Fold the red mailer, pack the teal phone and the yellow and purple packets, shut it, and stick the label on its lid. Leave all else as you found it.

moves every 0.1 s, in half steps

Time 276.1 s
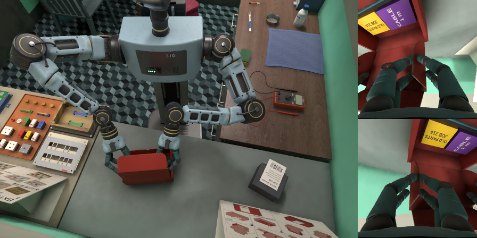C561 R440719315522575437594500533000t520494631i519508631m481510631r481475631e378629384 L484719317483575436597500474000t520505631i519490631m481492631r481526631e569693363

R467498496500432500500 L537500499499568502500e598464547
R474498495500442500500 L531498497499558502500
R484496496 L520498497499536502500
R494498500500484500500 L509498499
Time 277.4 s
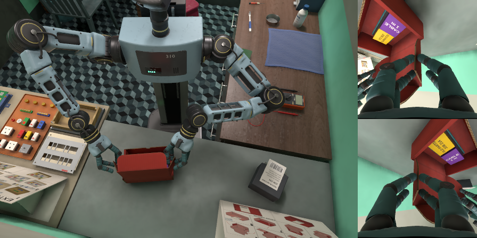C561 R432715317545575451574500567003t520491632i519511632m481511631r481473631e381620390 L491715319459574447579500439004t520508631i519488632m481490631r481527631e585687371

R467444537499494502500t499480499i500516499m500516500r500486500 L530446539499504497500t499521499i500484499m500484500r500515500
R473456515496478509500t499483499r500490500e517466534 L527458519498520489500t499518500i500487499r500510500
R478470492497460520500t499489499i500510499m500510500r500497500e511488506 L523472496497538480500t499512500r500503500
R479484475496446528500i500504500r500504500e506504483 L520482480497552473500t499503500r500496500
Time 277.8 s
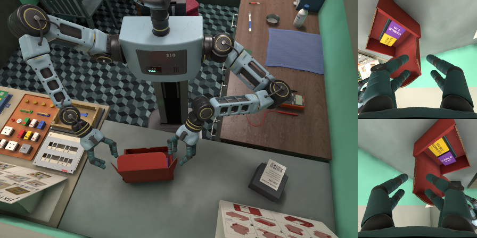C561 R428708319547576456563506577034t519474631i519525631m481525631r481464631e384614397 L496708322458577452570494429034t519526631i519475631m481476631r481537631e589682374

R477490464495434537500r500507500e506512468 L520486469497564467500i500499500r500492500
R476488455489416545500r500509500e500526455 L523486462495582456500r500491500
R475486446487400553500r500508500e490546441 L526484454494598448500r500492500
R474486439487390557500r500505500e486562430 L526484448492608441500
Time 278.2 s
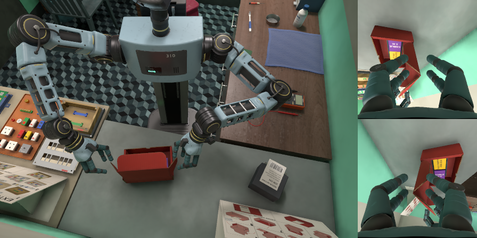C561 R425706311543586475514521597035t519474631i519526631m481525631r481473631e384617390 L500707315460587470526479406035t518526631i519475631m481475631r481527631e587677370

R474494439488394555500e489572427 L522490446493606444500
R482512446488408549500e496572430 L511508455494592453500
R495532462490432537500e499568440 L499530468494568464500
R511550481494460521500e499560452 L487550484495540479500
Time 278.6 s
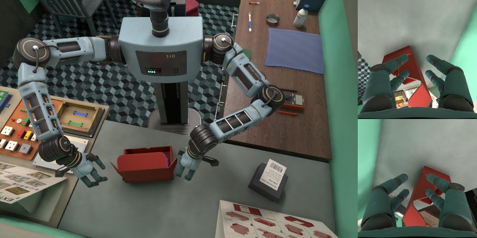C561 R422709303528595489459523588035t519474631i519526631m481525631r481474631e382629379 L502709308473595485472477407035t518526631i519475631m481475631r481526631e578672362

R527554497496482509500e502544467 L476554495
R538538508e506524479 L464540504
R544518512e508512486 L457518505
R544504512e506508489 L457506507
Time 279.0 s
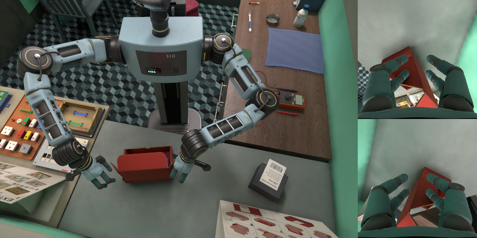C561 R428715303527596489455523586035t519474631i519526631m481525631r481474631e383634374 L496715308475596485467477408035t518526631i519475631m481475631r481526631e573675359

R540500513e505506491 L460500509
R534500513 L467498509
R523500517496500500500 L474500512496500499500
R513504528489500500500 L482504525490500498500
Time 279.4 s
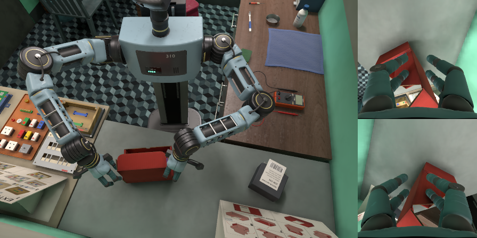C561 R433716305526596488455523586035t519474631i519526631m481526631r481474631e383634374 L491716309475596485467477409035t518526631i519475631m481474631r481526631e569675357

R503510542481500499500e468494533 L489510541481500499500
R501514549477500498500e459498540 L494514549477500500500
R500518551475500497500e461498541 L496518552475500499500m500501500
R499522549475500497500 L496522550477500500500
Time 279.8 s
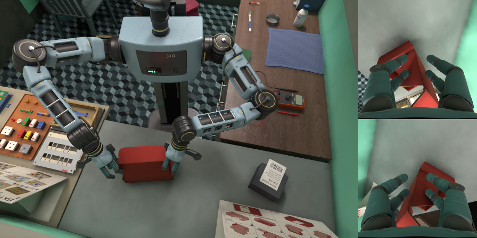C561 R433718312527593475455535582035t519474631i519526631m481525631r481474631e378633380 L489718316476593472467465413035t518526631i519475631m481474631r481526631e573676359

R498526544475500497500 L498528546477500500500
R499528542477500498500e484492526 L499530542477500500500
R500532540477500498500e481504521 L498534540475500497500
R499534538477500500500e479516516 L497536537475500497500
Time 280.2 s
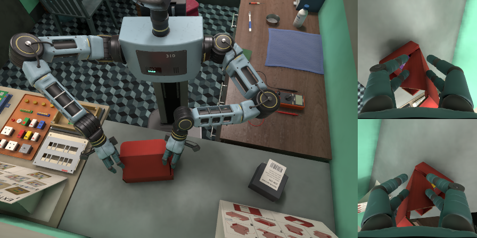C561 R432723319528588462456547576035t519474631i519526631m481525631r481474631e374631386 L489723323477588459466453419035t518526631i519475631m481475631r481527631e576678362

R500538534477500500500r500501500 L496538533475500497500r500498500
R501538530475498497500 L498538529477500500500r500497500
R502534524477498498500r500502500 L498534523479500499500
R501522515r500503500 L499522515r500496499
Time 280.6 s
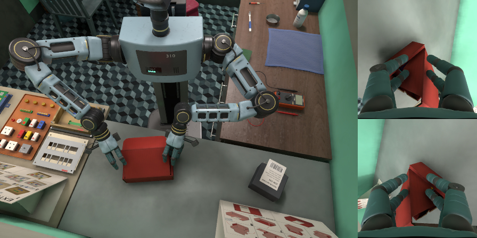C561 R432729323529582451456557569035t519474631i519526631m481525631r481473631e368638388 L489729327478582447466443425035t518526631i519475631m481474631r481527632e577683363

L499510508494500500500
Rr500504500 Lr500496499
hold
hold
